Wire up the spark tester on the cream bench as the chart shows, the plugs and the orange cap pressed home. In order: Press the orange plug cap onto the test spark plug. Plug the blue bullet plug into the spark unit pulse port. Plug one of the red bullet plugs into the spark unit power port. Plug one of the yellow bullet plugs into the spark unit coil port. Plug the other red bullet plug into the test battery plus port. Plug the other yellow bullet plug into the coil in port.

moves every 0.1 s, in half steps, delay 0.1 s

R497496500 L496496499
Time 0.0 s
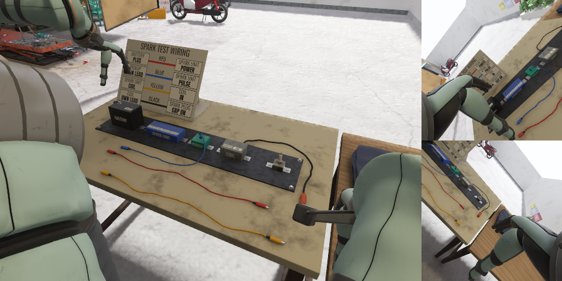C535 R548582308500600500541500591081t513490603i518589604m503590605e496569237 L435565422500600500459500409081t513510603i518411604m503410605e351522418

B499499505
R497496498 L498498499 B496495517
B493491533
B490487547
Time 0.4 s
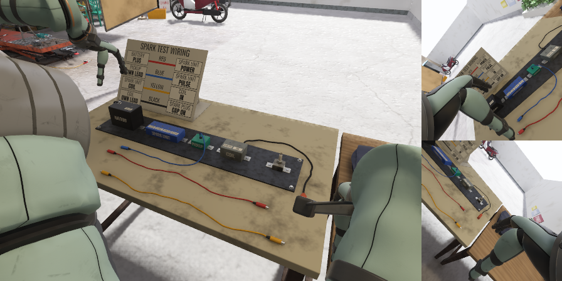C535 R548582312500600500538500593081t513490603i518589604m503590605e498569238 L431566422500600499462499407081t513510603i518411604m503410605e349522415

B487483557
B486481564
B486481566
L499498502 B486482564
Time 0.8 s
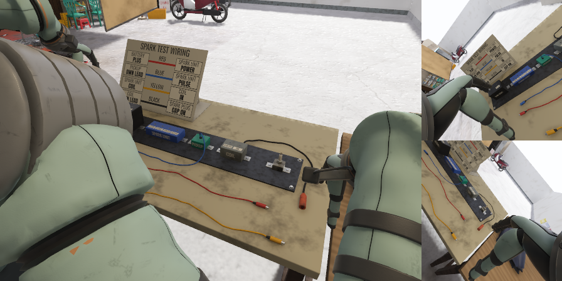C535 R550582329500600500520500598081t513490603i518589604m503590605e513569247 L415565416500600500480500402081t513510603i518411604m503410605e337522397

B488484556
B490487545
B493491531
B497496514
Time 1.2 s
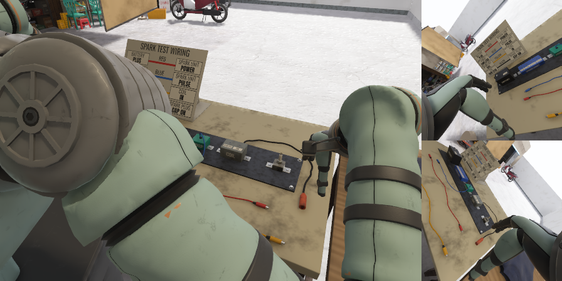C535 R550582345500600500504500600081t513490603i518589604m503590605e527569259 L402565409500600500496500400081t513510603i518411604m503410605e327522376

hold
hold
hold
hold
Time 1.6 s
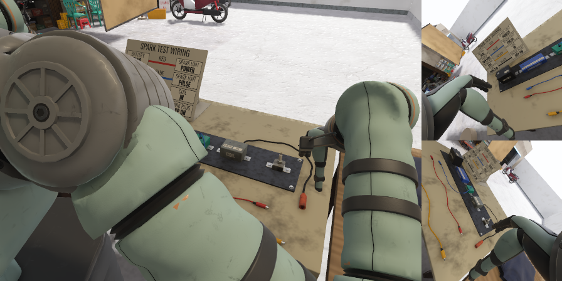C535 R549582346500600500503500600081t513490603i518589604m503590605e528569261 L401566409500600500497500400081t513510603i518411604m503410605e326522372

hold
hold
hold
hold
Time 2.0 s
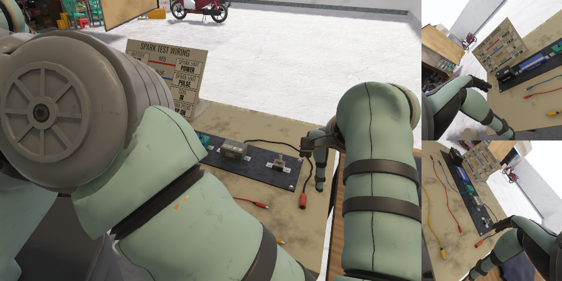C535 R550582346500600500503500600081t513490603i518589604m503590605e528569261 L401565409500600500497500400081t513510603i518411604m503410605e326522373

hold
R497474498 L497472498
R498450499 L498446499
R498434499 L500434497
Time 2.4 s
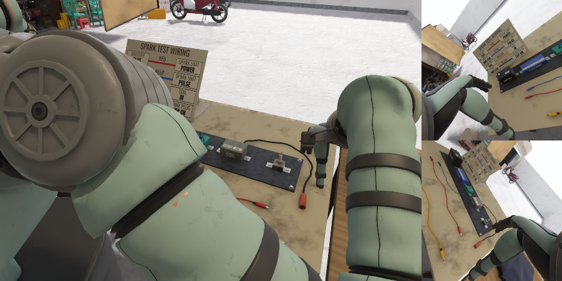C535 R550578346500600500503500600081t513490603i518589604m503590605e530567261 L401562409500600500497500400081t513510603i518411604m503410605e326521373

R498426496e534450501 L498428496
R498426496e530452503 L497432498
R497430498 L497442498
R498440499 L497454498
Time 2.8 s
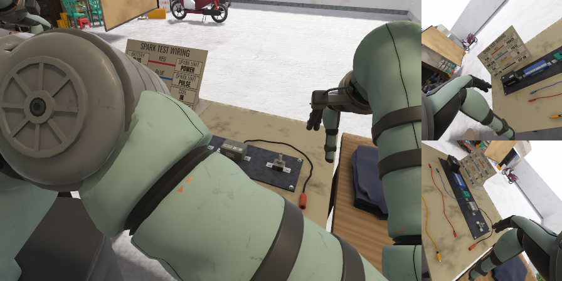C535 R550561346500600500503500600081t513490603i518589604m503590605e539553261 L401546409500600500497500400081t513510603i518411604m503410605e327509372

R498450499 L497466498
R497460498 L498480499
R497468498
R498480499
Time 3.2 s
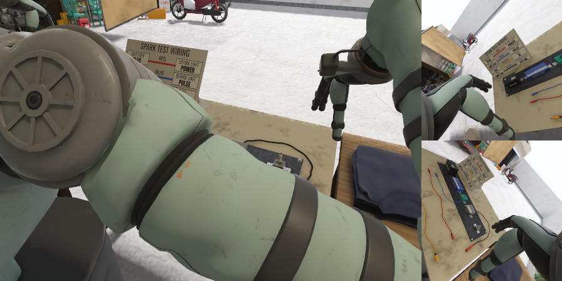C535 R550553346500600500503500600081t513490603i518589604m503590605e541547261 L401541409500600500497500400081t513510603i518411604m503410605e327506372

hold
hold
R497498498
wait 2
R497494498 L495496496
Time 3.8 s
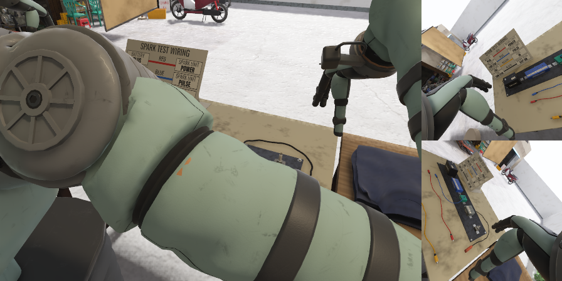C535 R550552346500600500503500600081t513490603i518589604m503590605e542545261 L401541409500600500497500400081t513510603i518411604m503410605e327506372

R496494495 L494494495
hold
hold
hold
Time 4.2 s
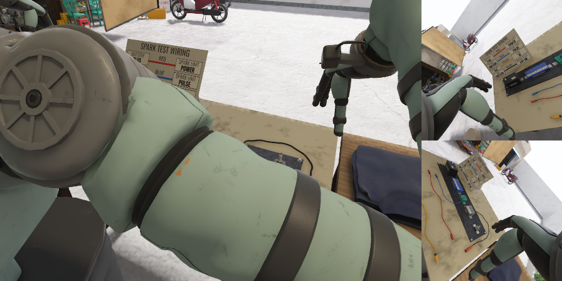C535 R549552346500600500503500600081t513490603i518589604m503590605e542545261 L401541409500600500497500400081t513510603i518411604m503410605e326506371

L498498499
R498502499e500498497 L498504499e500502500
R498512499e501494488 L497514498e498502499
R496522499e501498486 L496526499e498506499
R496534499e498510486 L498536499e499518502
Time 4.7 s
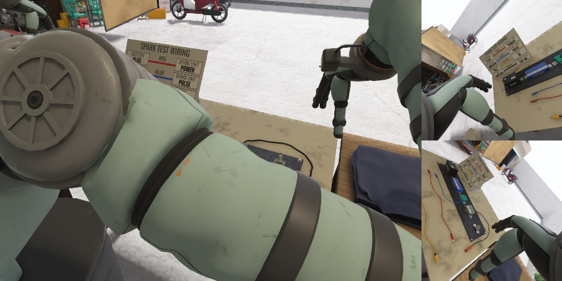C535 R550553346500600500503500600081t513490603i518589604m503590605e542545260 L401543409500600500497500400081t513510603i518411604m503410605e326506371

R498542499500500500500e495516486 L498540499e500524503
R498550499e494526488 L497552500e499530504
R498546499e493530492 L497548500e499532504
R497536498e495526496 L498536499498500499500e499530504
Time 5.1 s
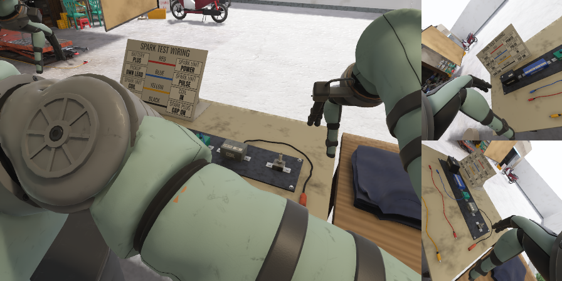C535 R549564346500600499503501600081t513490603i518589604m503590605e541548257 L401554409500600500497500400081t513510603i518411604m503410605e326511372

R497536498e495526496 L497536498e499530504
R497540498e494530498 L497540498e500534507
R498538499e496532499 L497540498e501534508
R498538499500500500500e496530499 L498538499e501532508
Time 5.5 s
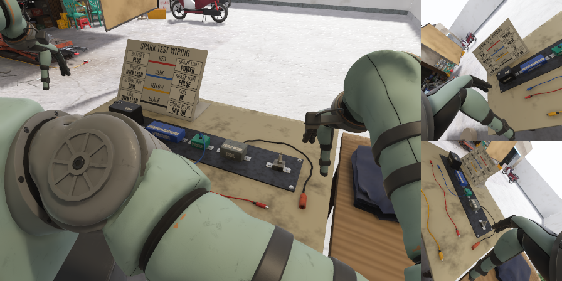C535 R549574346500600499503501600081t513490603i518589604m503590605e540555256 L401564409500600499497499400081t513510603i518411604m503410605e326519373

R497534498e496528499 L500534497e500530507
R497532498e493528500 L498534496e500528507
R498536496e493530500 L497538498e500532507
R498540496e491530498 L497540498e500536510
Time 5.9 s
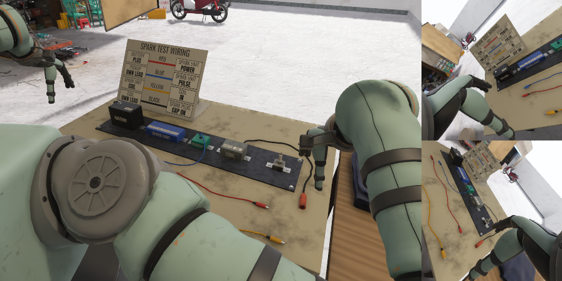C535 R549583346500600499503501600081t513490603i518589604m503590605e538562255 L401573409500600499497499400081t513510603i518411604m503410605e326526375

R498530499e493524500 L497528498e501528508
R498528499e493524502 L497528498e501524508
R498532496e490526500 L498532496e501526508
R498532496e488524499 L498530496e501526508
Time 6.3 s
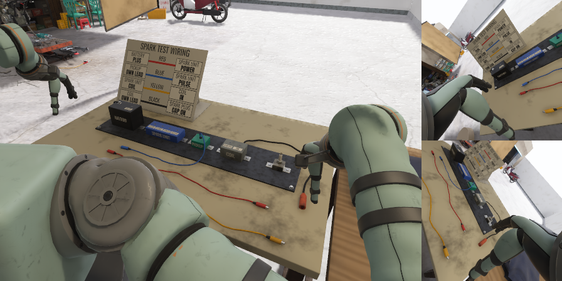C535 R549591346500600499503501600081t513490603i518589604m503590605e536568255 L401581409500600499497499400081t513510603i518411604m503410605e325533377

R497526498e490520500 L498526496e501524508
R497514498e491510498 L498514496e502512504
R498504496e492498497 L498502496502500501500e502500501
R499498494e497494498 Le500496500
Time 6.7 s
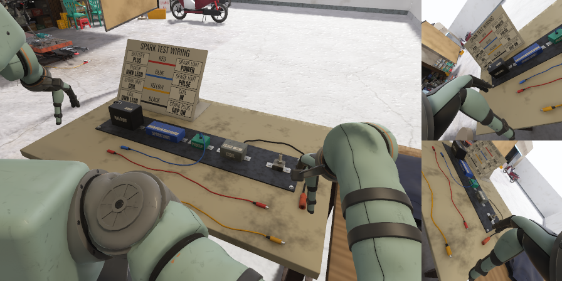C535 R549597346500600499503501600081t513490603i518589604m503590605e533572254 L401587409500600499497499400081t513510603i518411604m503410605e325537378

Re502496501
hold
L498500499
hold
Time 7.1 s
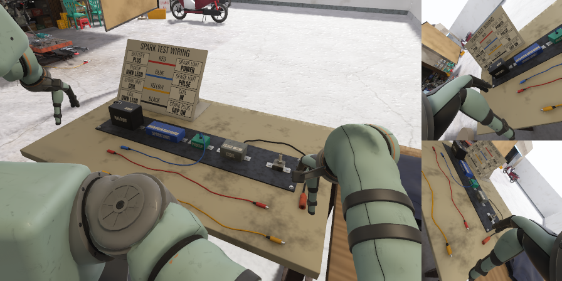C535 R549597345500600499503501600081t513490603i518589604m503590605e533571254 L401587408499600500497500400081t513510603i518411604m503410605e326536378

R500500503503500500500
R507504510506502499500
R517510523508506499500
R525516540514508498500e515516519
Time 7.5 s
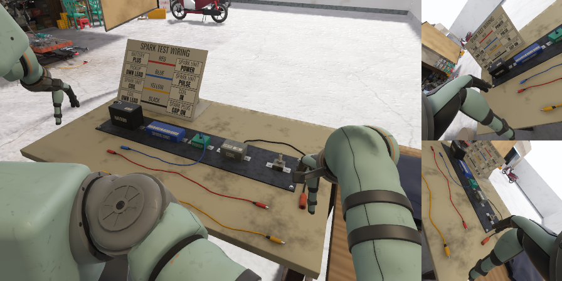C535 R551598348500600502505498600081t513490603i518589604m503590605e535573256 L401587409499600500497500400081t513510603i518411604m503410605e326536378

R536522555518510496500e521520529
R544528567522510494500e525528537
R550532579525510491500e527534544
R553536592527510485500e530538553
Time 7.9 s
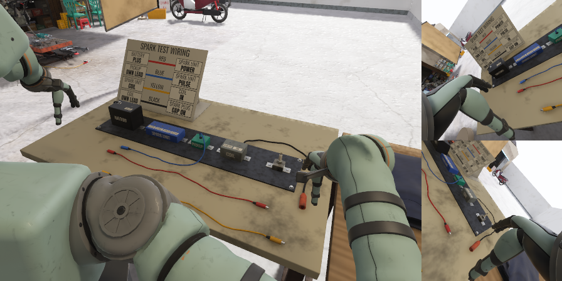C535 R559603360502599514511486598081t513490603i518589604m503590605e538577261 L401587409499600500497500400081t513510603i518411604m503410605e326536378

R555538603529508479500e531538564 Le502500501
R551536610532502472500e528534572
R542532616534496463500e527530579
R527524619533488457500e525524585
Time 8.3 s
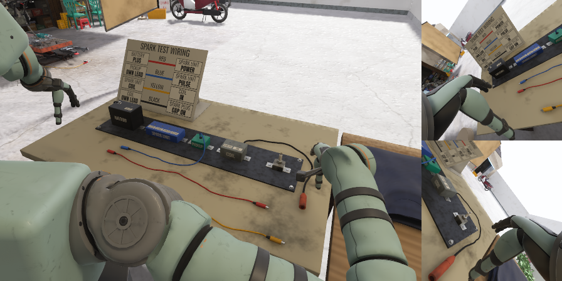C535 R572612383517593534511464593081t513489603i518589604m503590605e545584276 L401587409499600500497500400081t513510603i518411604m503410605e326536378

R511514620532478449500e523514591
R495506615531466440500e519504590
R473500603526454437500
R457500585520442435500e510488586
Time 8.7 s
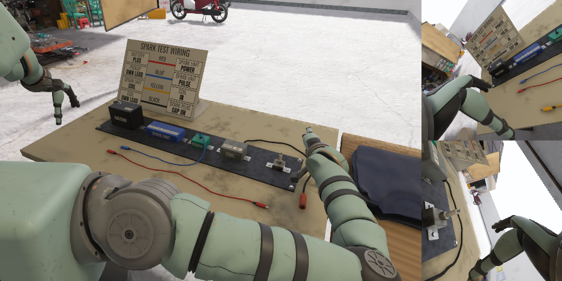C535 R577616411540571558479445581081t513489603i518589604m503590605e551586295 L401587409499600500497500400081t513510603i518411604m503410605e325536378

R447504565512432436500e506476580
R439514539500426442500e504462576
R439520511486424456500e502458572
R441522488472426474500e497456563
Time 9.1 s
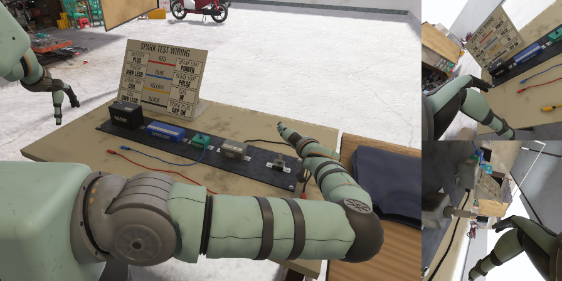C535 R566618427532546583422464551081t513489603i518589604m503590605e553581313 L401587409499600500497500400081t513510603i518411604m503410605e325536378

R448520465459436491500e495454559
R462512448446448501500e492456549
R479504436438460502500e493466542 L497498498
R498496428433472502500e492468534
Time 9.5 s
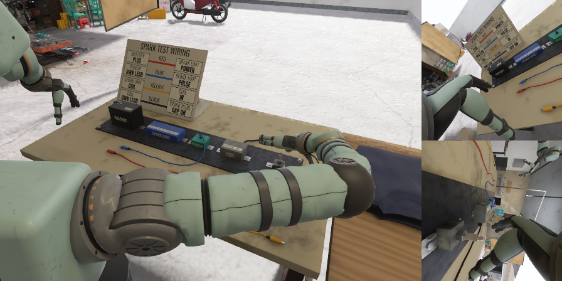C535 R554623421498567574403481514081t513489603i518589604m503590605e552571324 L401587409499600500497500400081t513510603i518411604m503410605e325536378

R513488421430484502500e492468530
R525478418432496500500e492470524
R532470419436504498500e493474515
R533464422438510498500e494480511
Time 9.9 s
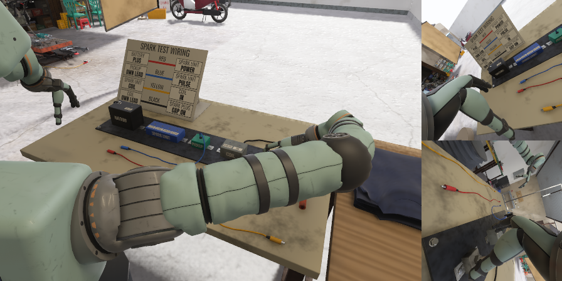C535 R556622403489594532402485510081t513489603i518589604m503590605e551563329 L401587409499600500497500400081t513510603i518411604m503410605e325536378

R531464428444514497500e494480508
R527466435451516498500e495484506
R522466446460518497500e498486503
R517472458468516498500e496490505
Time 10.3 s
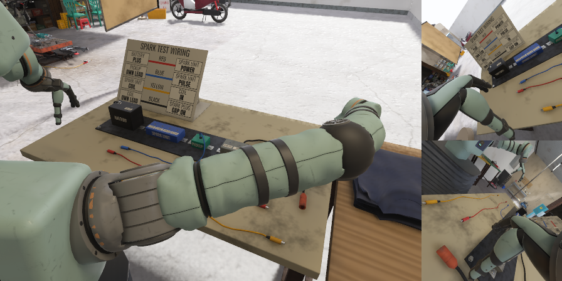C535 R563616386491599493403493525081t513489603i518589604m503590605e550557329 L401587409499600500497500400081t513510603i518411604m503410605e325536378

R510478470478510499500
R503486482487506497500
hold
R498496496
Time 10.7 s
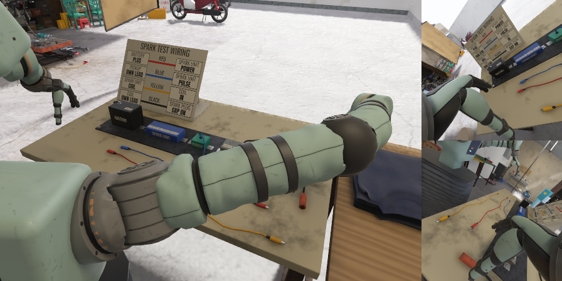C535 R567611379492597476406500534081t513489603i518589604m503590605e549555328 L401587409499600500497500400081t513510603i518411604m503410605e325536378

R497496498499500502500
hold
R497500498t500502501i500498501m500498500
R497520498t500507501i500493501m500492500
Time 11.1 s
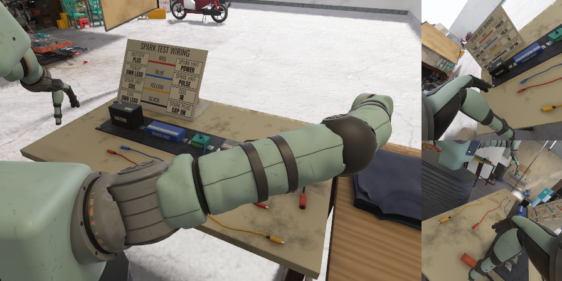C535 R567611379491596475406500534081t513489603i518589604m503590605e549555329 L401587409499600500497500400081t513510603i518411604m503410605e325536378

R497544498t500511501i500489501m500488500
R498556499t500512500i500488500m500488500
R498556499t500512500i500489500m500488500
R497546498t500512500i500489500m500488500
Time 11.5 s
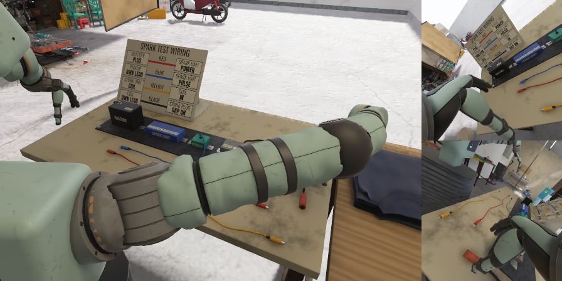C535 R567622379491596475406500534062t513502604i518576605m503577605e550560331 L401587409499600500497500400081t513510603i518411604m503410605e325536378

R497534498t500512500i500489500m500488500
R497516498t500510500i500495500m500498500
Rt500501500i500499500m500499500
R497496498t500499500i500499500m500499500
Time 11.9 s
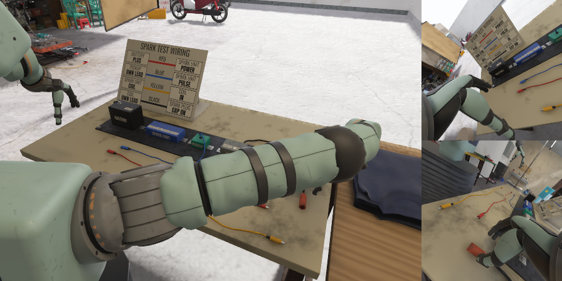C535 R566629379491596475406500534040t513513604i518566605m504566605e550562332 L401587409499600500497500400081t513510603i518411604m503410605e325536378

Rt501514497i500488498m500492498
R498498499t500501500i500498500m500498500
R500510497t500509499i500494499m500496500
R500526493t499495501i500504501m500501501
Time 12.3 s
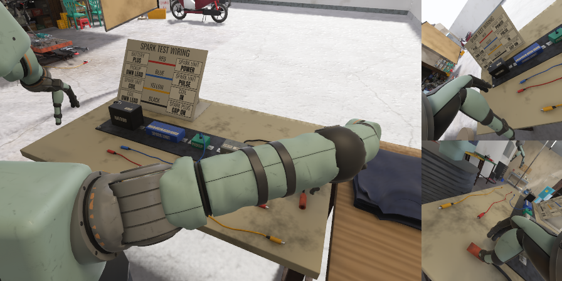C535 R566629379491596475406500534028t513520603i518559605m504562604e550562332 L401587409499600500497500400081t513510603i518411604m503410605e325536378

R500532493
R501530496500502500500
R500524497t500497500i500502500
R497516498
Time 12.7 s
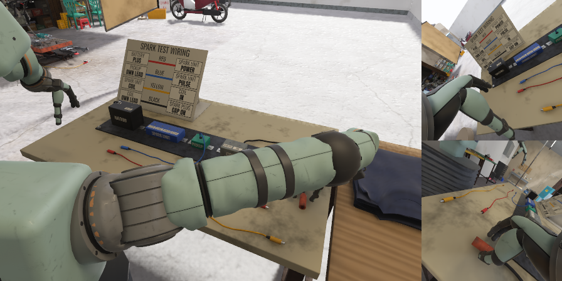C535 R567636378490596475406499535034t512516604i518563606m504563605e550566334 L401587409499600500497500400081t513510603i518411604m503410605e325536378

R497506498
hold
hold
Rm500501501
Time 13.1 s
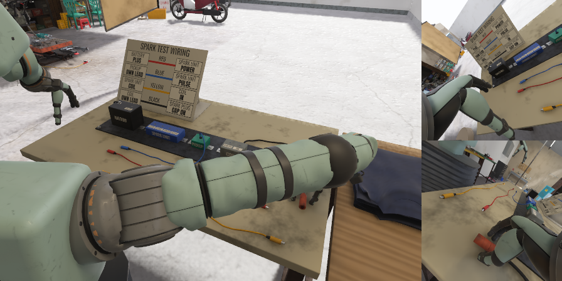C535 R567638378490596476406499535036t512515604i518564605m504563605e549568335 L401587409499600500497500400081t513510603i518411604m503410605e325536378

Rt500502500i500497500m500499501
Rt500505500i500495500m500496501
Ri500495500
Rt500504500i500495500m500495500
Rt500504500i500495500m500495500
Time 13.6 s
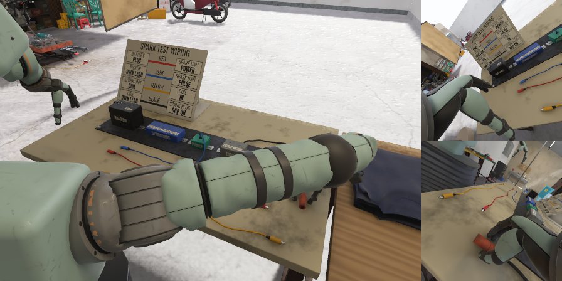C535 R567638378490597476406499535028t513519604i518559605m504561605e549568335 L401587409499600500497500400081t513510603i518411604m503410605e325536378

Ri500495500m500495500
Rt500504500i500494500m500495500
Rt500504500i500494500m499496500
Rt500504500i500494500m499496500
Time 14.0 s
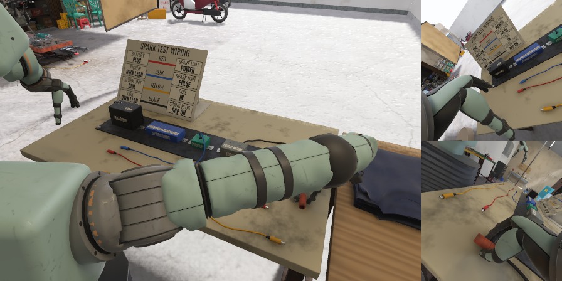C535 R567638378490597476406499535019t513523604i518553606m504555605e549568335 L401587409499600500497500400081t513510603i518411604m503410605e325536378

Rt500499500i500499499m500496500
Ri500500499m500496501
Rm500496501
Rt501506499i500497499m500501500
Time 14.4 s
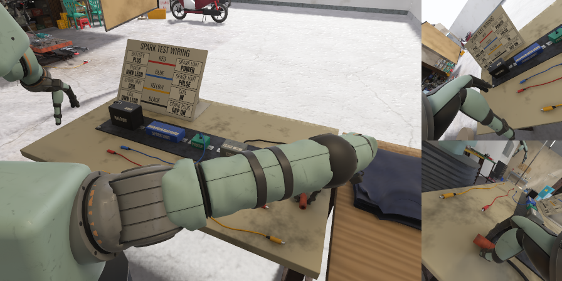C535 R567638378490597476406499535017t513521605i518552605m504551605e549568335 L401587409499600500497500400081t513510603i518411604m503410605e325536378

Rt502522493i499487495m500496497
Rt504534485i499479491m500491495
Rt505537481i499475488m500488495
hold
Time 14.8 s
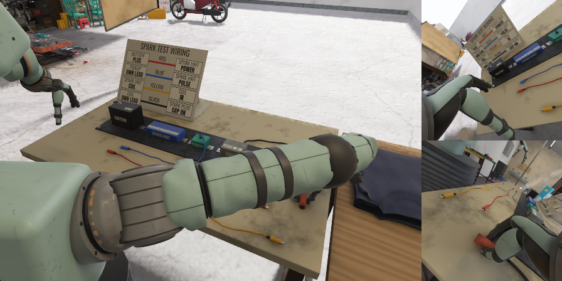C535 R567639378490596476406499535013t513526604i516551605m503551604e549568335 L401587409499600500497500400081t513510603i518411604m503410605e325536378

Rt504534482i501475487
hold
hold
R498478496501500498500
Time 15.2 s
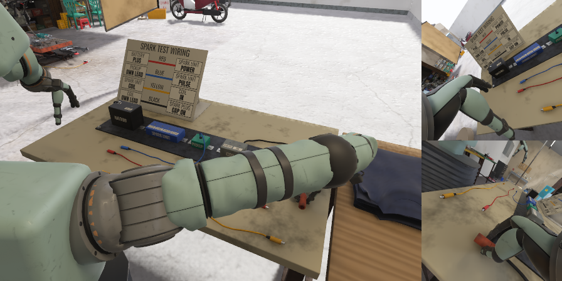C535 R567638378490596475406499535012t513526604i517550605m502551604e549568335 L401587409499600500497500400081t513510603i518411604m503410605e325536378

R498454496505498496500
R497428498510498497500t503529487i500479490m502491496
R496410499511498499500t502525490i500482492m502492497
R492412504520498497500t502527488i500480491m501491496
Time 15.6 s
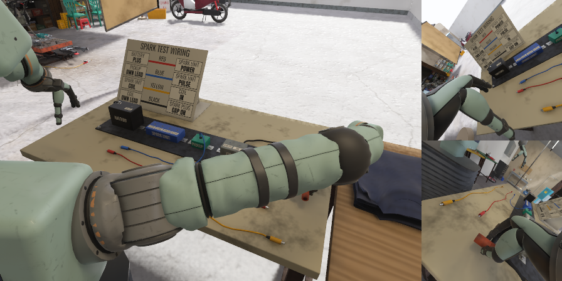C535 R567627378492598480406500534012t513526604i517550605m503551605e550561330 L401587409499600500497500400081t513510603i518411604m503410605e325536378

R490424513529496495500t503530486i499478490m500490495
R489444517533494493500t504534483i498477488m500488494
R488464519535496494500t504530486i499479490m501489495
R489476521536496495500t505533483i498477488m501488494
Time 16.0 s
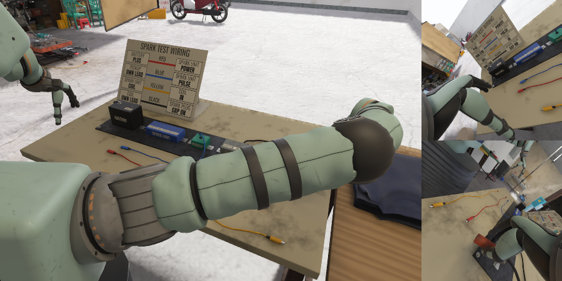C535 R565613382498600502405497530012t511526604i518550605m503551605e550552321 L401587409499600500497500400081t513510603i518411604m503410605e325536378

R487480523535494494500t505535481i499476487m501487493
R487484523536494492500
R486486522538496494500t505532484i499477489m500488494
R487486520536496492500t505533483i499477488
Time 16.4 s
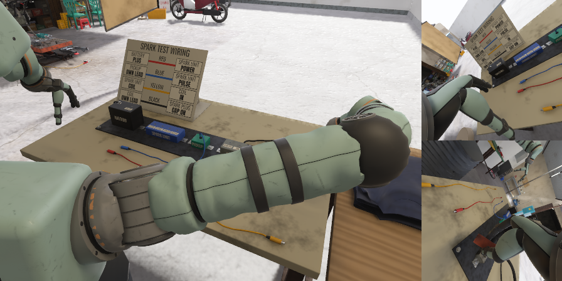C535 R563610389502596529403495525012t511526604i517550605m504551605e549548315 L401587409499600500497500400081t513510603i518411604m503410605e325536378

R489486521536494492500t506535482i499476488
R487486523536494492500
R487488523536494492500t505532484i498478489m501489494
R487488523536494492500t506535481i499476487m501487493
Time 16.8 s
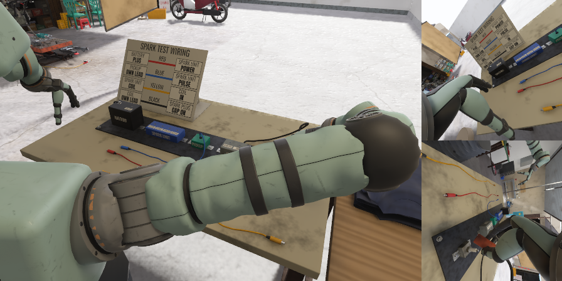C535 R561607396506582557402494519012t511526604i518550605m503551605e548545310 L401587409499600500497500400081t513510603i518411604m503410605e325536378

R489488521536496492500t505529487i499480491m501490495
R487488523536496492500t504525490i498483493m500491496
R487490523535494494500t505528487i500480491m500490495
R487490523535494494500t504525490i502481492m500491496
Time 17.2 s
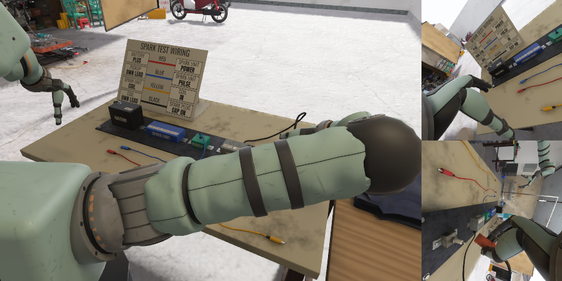C535 R559605403508563577401495513012t513525604i514551605m504551604e548545309 L401587409499600500497500400081t513510603i518411604m503410605e325536378

R488492526536494492500t502525490m500492496
R488500526536494492500
R490508525536496492500i503481491
R494522524530496493500t500525490m501493497
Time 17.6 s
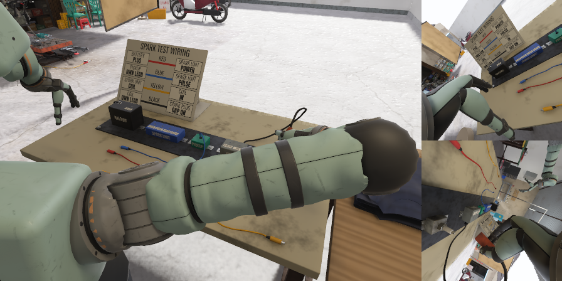C535 R557604409507542590400498509012t514525604i514551605m503550604e549547311 L401587409499600500497500400081t513510603i518411604m503410605e325536378

R495536519525496494500t500527488i501480490
R496538515516498495500t501527489i494486494
R497530508510500497500t504529488m500489495
R498512503t506526489i500485493m500490495
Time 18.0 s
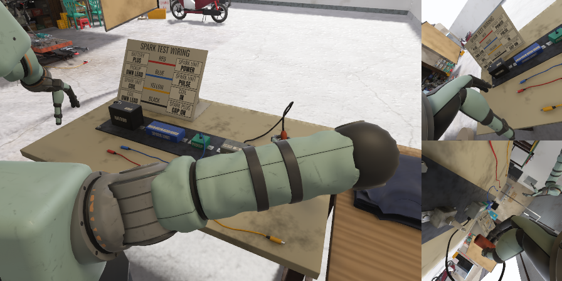C535 R556613413506526596400500506013t510525604i516549605m504552605e550553320 L401587409499600500497500400081t513510603i518411604m503410605e325536378

Ri500483492
R497496498
hold
Rm500493496
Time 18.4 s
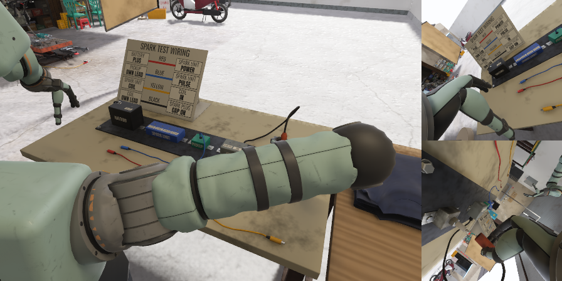C535 R556613414506526596400500507013t512525604i514550604m504550604e550554320 L401587409499600500497500400081t513510603i518411604m503410605e325536378

hold
hold
hold
R497500498505500494500
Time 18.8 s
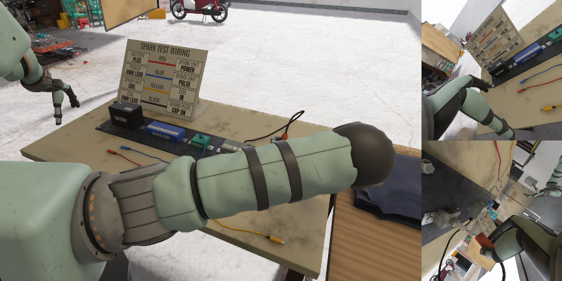C535 R556613414506526596400500507012t514525604i513550604m503549603e550554320 L401587409499600500497500400081t513510603i518411604m503410605e325536378

R497504498513498487500t500522492i503484494m500496499
R497506498514498485500t499518494i504486495m500497499
R498506496512500484500t498516495i503488496
R498506496512500484500t498514496i501489496m501497499
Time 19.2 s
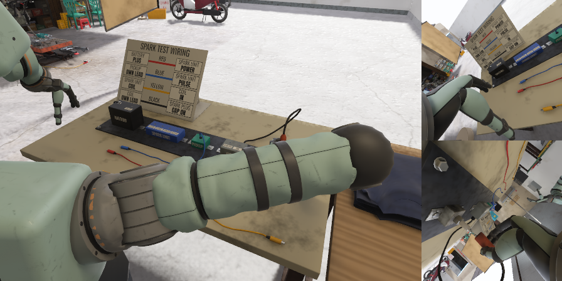C535 R556615414508517598401510506014t512524604i518550605m503551604e550555320 L401587409499600500497500400081t513510603i518411604m503410605e325536378

R498504499511500486500t500513496i499492497
R497504500503500490500
R496506499496500492500t502512497i500493498m500496498
R496506499492500494500
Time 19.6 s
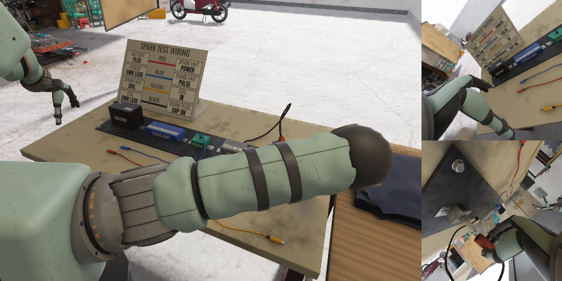C535 R556617414509513599402519507014t510524604i518550605m504552605e551555321 L401587409499600500497500400081t513510603i518411604m503410605e325536378

R496504502492500497500t502511497i500493498
R496504502494500498500t502511497
R497504500495500496500
R498506499t504514496i499493497m500495498
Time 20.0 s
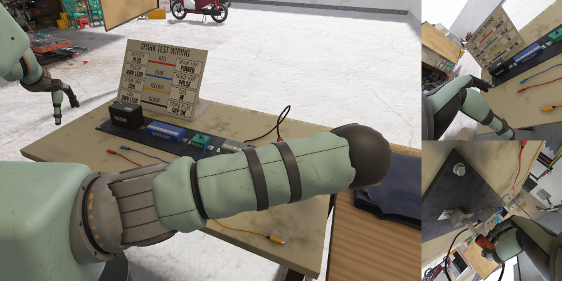C535 R556618414509517598402521506014t509524604i518549605m503552605e550555321 L401587409499600500497500400081t513510603i518411604m503410605e325536378

R500506497t505515496i499492497
R501506496t506516496i499491497
R501506496t508516496
R500506493
